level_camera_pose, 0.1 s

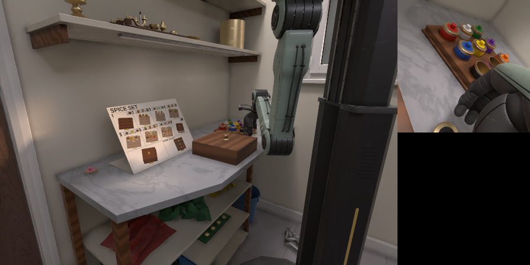R 288 343 1188, 0 100 0, 1 0 100, 33, tips 19 30 148, 31 82 150, 8 82 150, -14 48 80. Base. Camera 402, 0 27 96, 100 0 0
R572586547500600500501500600033t500500500i500500500m500500500r500500500 B500500500

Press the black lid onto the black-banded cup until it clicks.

R572587547500600500501500600030t500502500i500497500m500496500
